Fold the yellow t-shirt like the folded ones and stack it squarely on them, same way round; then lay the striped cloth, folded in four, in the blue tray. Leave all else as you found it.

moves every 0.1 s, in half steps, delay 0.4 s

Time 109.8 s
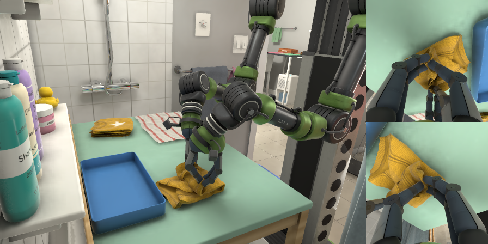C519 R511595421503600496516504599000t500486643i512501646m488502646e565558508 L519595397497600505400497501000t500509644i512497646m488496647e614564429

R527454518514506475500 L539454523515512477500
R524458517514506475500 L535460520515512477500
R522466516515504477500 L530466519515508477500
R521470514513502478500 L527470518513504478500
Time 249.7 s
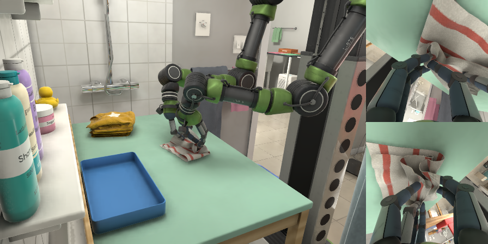C519 R507598484541591507547472584023t500479645i512520646m488520646e571552531 L522599466540590518417527550000t500509644i512497646m488502645e600548442

hold
R503498501t500505500i500496500m500495500
R504500503
R502500504t500505500i500496500m500495500
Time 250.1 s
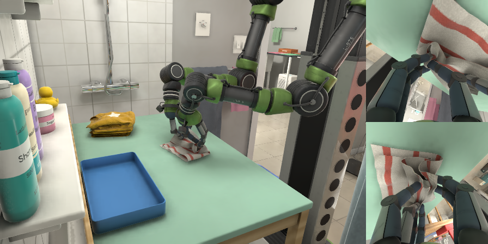C519 R507597484537592511546471584023t500479645i512519646m488519647e571552531 L522599466540590518417527550000t500509644i512497646m488502645e600548442

R503498505t500505500i500496500m500495500
R503498505t500505500i500496500m500495500
R503498505t500505500i500496500m500495500
R503498505t500505500i500496500m500495500
Rt500505500i500496500m500495500
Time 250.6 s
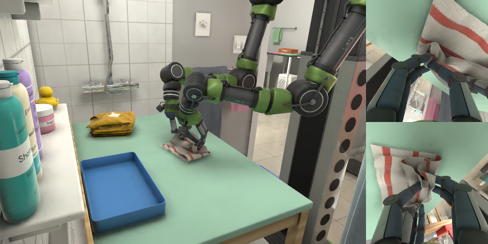C519 R507597484537592511546471584014t500484645i512516646m488515647e571552531 L522599466540590518417527550000t500509644i512497646m488502645e600548442

R503498505t500505500i500496500m500495500
Rt500505500i500496500m500495500
Rt500506500i500495500m500494500
Rt500506499i500495500m500494499
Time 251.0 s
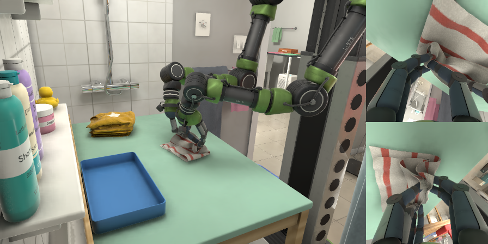C519 R507597485537592511546471584003t500490646i512512646m488509647e571553532 L522599466540590518417527550000t500509644i512497646m488502645e600548442

R503498501t500502499i500494500m500493499
Ri500493499m500496498
Ri500492499
Rt500512495i500493496m500492496
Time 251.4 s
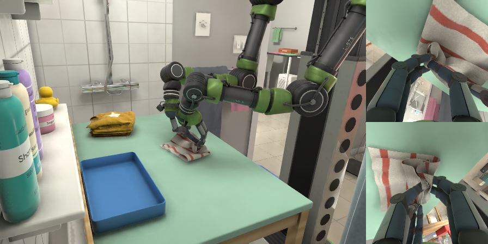C519 R507597486537592511546471584000t500493647i512509648m488507648e572553532 L522599466540590518417527550000t500509644i512497646m488502645e600548442

Rt500523488i500485492m500483492
Rt500533479i500477486m500475486
Rt500535476i500474484m500472483
Rt500534477m500472484
Ri500475485
R503490501 L504492503499502503500
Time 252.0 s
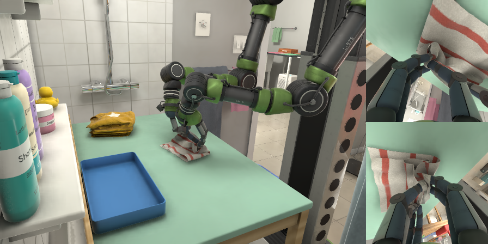C519 R507597486537592511546471584000t500492647i512506647m488505648e572553532 L522599466540590518417527550000t500509644i512497646m488502645e600548442

R504476503499500503500 L506478504
R506462504497500504500 L510466506498504505500
R510456506496500506500 L511460508496504504500
R513456507496500506500 L513460509496504506500
R513460509496500506500 L514462511496504504500
R514464511496500506500 L517466512496504506500
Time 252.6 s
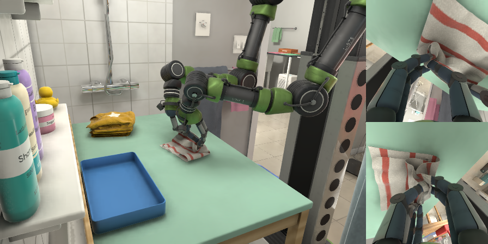C519 R507595486537592511547472584000t500493646i512506647m488505647e572553532 L522596466539591517418526550000t500509644i512497646m488502645e601548443

R517468512495500507500 L518468513495504507500
R519470515495500507500 L521472514496504509500
R522472516493500508500 L522474518494506510500
R523474520493500508500 L525474519494506510500
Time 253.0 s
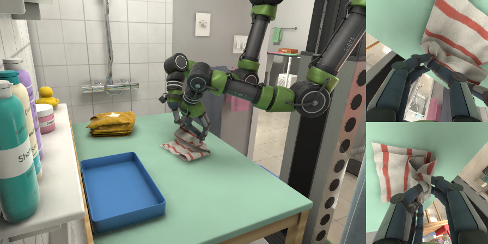C519 R509588487533594509548475584000t500493646i512506647m488505647e574553533 L524590468536592514418524551000t500509644i512497646m488502645e603549443

R526476520494500510500 L526476520494506510500
R529480521494500510500 L529480521496504509500
R530482523494500510500 L530484523496504509500
R526486520 L525488519495504507500
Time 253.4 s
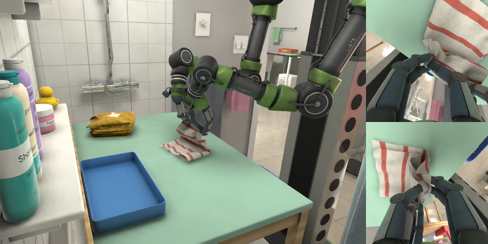C519 R512584490529595505549480585000t500493646i512506647m488505647e579554536 L527586470532594510418522553000t500509644i512497646m488502645e607550444

L518492513
hold
hold
hold
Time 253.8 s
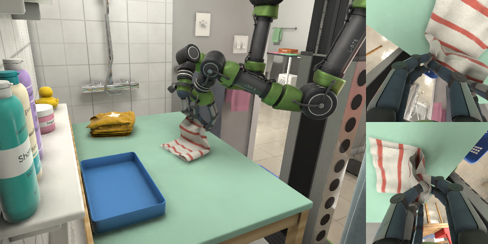C519 R516581493524597502549486586000t500493646i512506647m488505647e585555539 L531584473527596507418519554000t500509644i512497646m488502645e611552445

R514506511 L513506509502504499500
R526512520504500498500 L525510519503506496500
R534518528 L532516524504510496500
R533520526504498496500 L530518523504510496500
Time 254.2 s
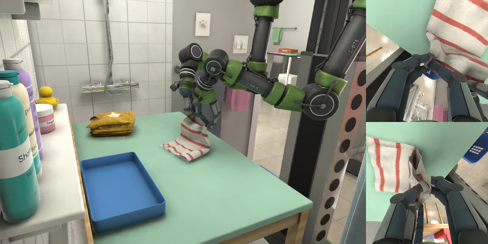C519 R517581494524597502550486586000t500493646i512506647m488505647e586555539 L532583474527596506419519555000t500509644i512497646m488502645e612552445

R525520519504498496500 L522518516504510496500
R515522512505500493500 L514520511506510495500
R504522503510500488500 L505520502510508488500
R495522494514500484500 L497522495514504484500
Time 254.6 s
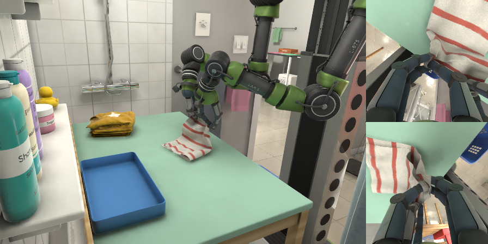C519 R521583497525597503549484586000t500493646i512506647m488505647e591555541 L535585477529596506421520558000t500509644i512497646m488502645e614552445

R484522486519500479500 L487520487519502479500
R478522478520500477500 L481520480520500477500
R471522474521500476500 L477520476521500476500
R470520472521500476500 L474520475520500477500
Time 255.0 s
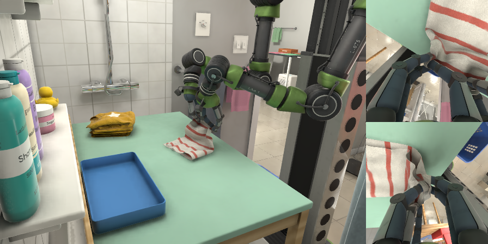C519 R522587498530595507548478585000t500493646i512506647m488505647e590555541 L537589478534594509425521563000t500509644i512497646m488502645e613552445

R468518472519500479500 L474518475519498479500
R468516472514500484500 L474516475515498481500
R468516472513500487500 L474514475512496485500
R467514470512500487500 L474512475511496486500
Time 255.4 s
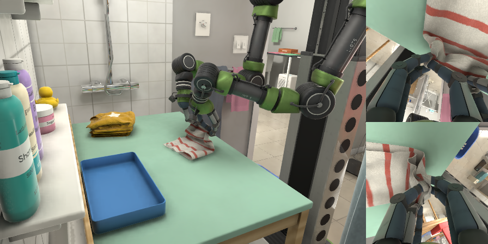C519 R518590495543589517544463582000t500493646i512506647m488505647e579554535 L533592475545587519428524565000t500509644i512497646m488502645e606550444

R468514472512500487500 L475512477509496487500
R469512473510500488500 L475512477509496487500
R472512476509500491500 L478512480506498490500
R476512479 L482510482505498493500
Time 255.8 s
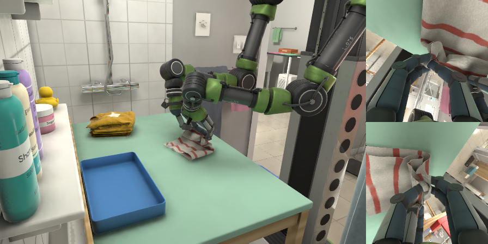C519 R513593491550583524540453578000t500493646i512506647m488505647e568552530 L529594472553581526429526566000t500509644i512497646m488502645e598547442

R479510481503500496500 L486508485503498496500
R482510482503500496500 L488508486503498496500
R486508485 L488508486501498497500
R487508487504500498500 L489508488503498496500
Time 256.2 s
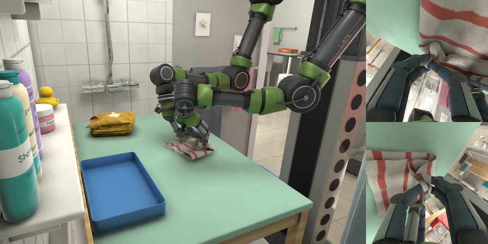C519 R508595487555578528537446576000t500493646i512506647m488505647e560549525 L525596469558576530430527566000t500509644i512497646m488502645e592544440

R491506491
hold
hold
hold
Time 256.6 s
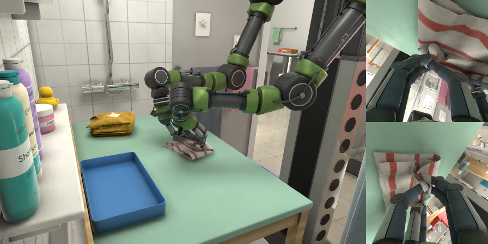C519 R506597484557577529536445575000t500493646i512506647m488505647e556547522 L523598467559574532430528565000t500509644i512497646m488502645e589542439

hold
hold
R499500498494500505500t500533478m500473484 L501500502494500505500t500471482i500522487m500520487
R496504497490500512500t500523485i500484490m500482489 L499500503489500510500t500480488i500514492m500511492
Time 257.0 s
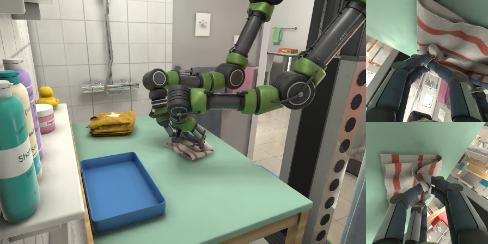C519 R505597484557577530536444575000t500493646i512506647m488505647e555546522 L522598466559574533429528565000t500509644i512497646m488502645e588542439

R496504496486500516500t500503495i500500497m500500496 L497502504486500516500t500497497i500497498m500493499
R495504494485500519500t500488499i500512499m500513499 L497500504485500519500t500510501i500485501m500483501
R495504494485500519500t500485500i500514500m500515500 L498502501485500519500t500512502i500483501m500480502
R494504492485500519500t500484502i500515502m500516502 L497502499485500519500t500514503i500484502m500479503
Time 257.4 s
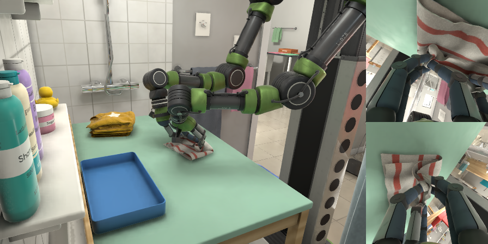C519 R504598483555578528537446576000t500493646i512506647m488505647e556547522 L522598466558575531429528565000t500509644i512497646m488502645e589542440

R494504492483500520500t500493501i500507501m500507501 L496502497484500522500t500507501i500493501m500489501
R494502492480500523500t500499501i500502501 L496502497481498525500t500502500m500497500
R495502494478500527500i500499500m500499500 L497504495478496527500t500499500i500501500m500501500
R496500493476500528500 L498504492477496530500
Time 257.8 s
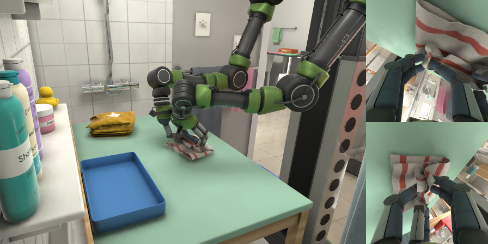C519 R503599482547585522542457580020t500481645i512518646m488518646e560549525 L521599467550583525426526562019t500519645i512482646m488484646e593544441

R494502492476500528500t500501500 L497504490477496530500
R491502491476500528500 L495504489479496529500
R487502488478500527500 L491504487480496526500
R487502487479500524500 L488504486481496525500
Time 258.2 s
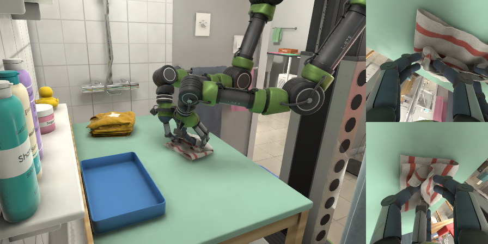C519 R502600481536593512547471584023t500479646i512520647m488520647e567551529 L520600466538591516422522559023t500521646i512480647m488480646e599547442

R485502483480500523500 L485504483483496524500
R481502480482500522500 L481504480483496524500
R480502479482500522500 L480504479483498524500
R478500480481500521500 L478502478482498522500
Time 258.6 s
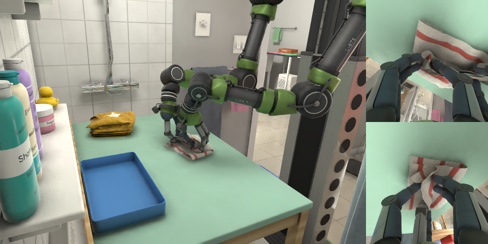C519 R499600479522598500549489586023t500480646i512520647m488519647e573553532 L518601464524597506418517555023t500520646i512480647m488481647e605550443

R478500478486500516500 L475502477487498518500
R478502478488500513500 L473502473491498513500
R475502477492500511500 L470502472495498512500
R474502475493500508500 L469500471496498509500
